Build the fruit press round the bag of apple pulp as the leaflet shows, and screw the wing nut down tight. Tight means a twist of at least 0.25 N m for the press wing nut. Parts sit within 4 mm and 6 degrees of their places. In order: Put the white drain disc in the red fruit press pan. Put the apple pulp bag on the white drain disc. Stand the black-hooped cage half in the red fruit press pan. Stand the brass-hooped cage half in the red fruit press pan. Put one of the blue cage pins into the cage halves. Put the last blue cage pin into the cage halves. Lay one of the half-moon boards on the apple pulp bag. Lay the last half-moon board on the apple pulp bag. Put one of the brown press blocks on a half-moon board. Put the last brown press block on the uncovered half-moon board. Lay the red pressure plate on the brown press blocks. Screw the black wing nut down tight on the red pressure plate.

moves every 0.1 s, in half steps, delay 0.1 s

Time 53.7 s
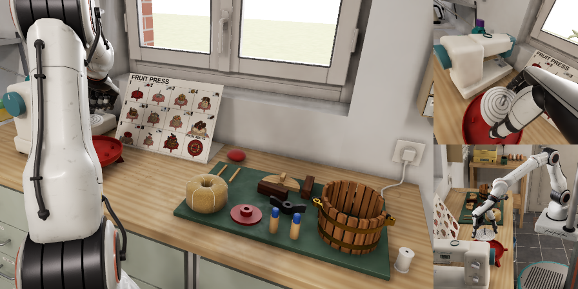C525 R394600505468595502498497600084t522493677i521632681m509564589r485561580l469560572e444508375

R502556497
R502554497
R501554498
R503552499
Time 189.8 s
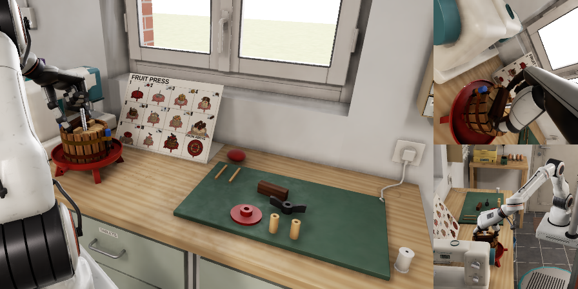C525 R387597505537593494524496597058t522513677i521621678m509564589r485561580l469560572e409514387

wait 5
Rt500512499i501489500
R501496498t501500500i500499500
Rt500499500i500501500
R501494498t500499500i500502500
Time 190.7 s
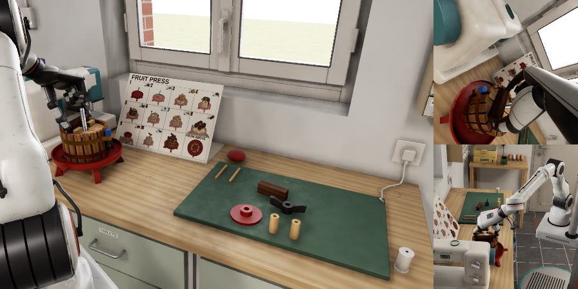C525 R387597505537593494524496597061t522511677i521622678m509564589r485561580l469560572e409514387

R501492498t500499500i500502500
R502486497t500498500i500502500
R505466496t500497500i500502500
R516448493500498500500t500497500i500502500m500499505r500499502l501498503
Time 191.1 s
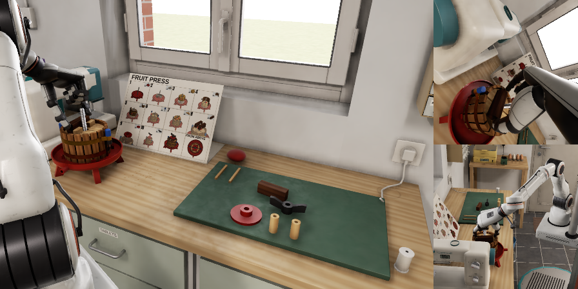C525 R387594505537593494524496597064t522509677i521625678m509564589r485561580l469560572e410513386

R552462485501488503500m500498510r501495505l501497504
R590496474500480507500t499498500i500501500m500497511r500498508l501497508
R607514468502478508500m499500509r500499506l500499505
R607516468502478508500m499500506r500500503l500499503
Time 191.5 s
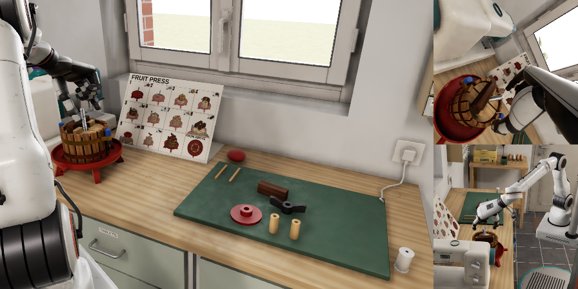C525 R403591501535594500512496599066t521507677i521626678m509561601r486557588l469556580e421505375

R606516467499478509500m500501504r500500503l500500502
R606516467499478509500t500499500i500501500r500500503l501500502
R607516468500478507500m500500501r500500503l501500502
R604516471500478507500i500501500r500500503l501500502
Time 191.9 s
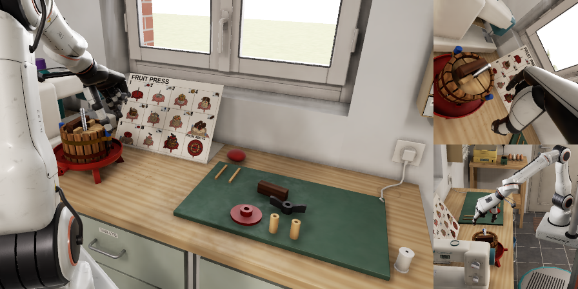C525 R426595494529596505494497600067t521506677i521627678m509562605r486557591l470556582e431500362

R591514475500482507500l500500502
R579510476499484506500
R570510478499486506500t500499500i500501500
R569510480500486504500l501500501
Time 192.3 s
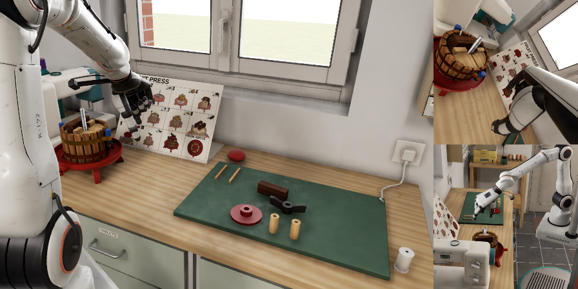C525 R444598489524597508480497598068t521506677i521627678m509562605r486557593l469556584e436498357

R568510482500486504500
R568510482498486503500t500499500
R572510479498486503500
R576510477499484506500
